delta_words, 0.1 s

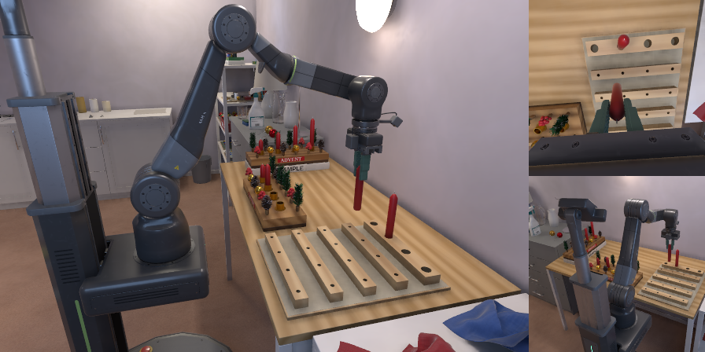R 263 312 856, 0 100 0, 23 0 -97, 22. Base. Camera 550, 0 35 94, 100 1 0

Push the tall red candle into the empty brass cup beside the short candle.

R left 35 up 12 away 41 tipaway 0 close 2 B500500500
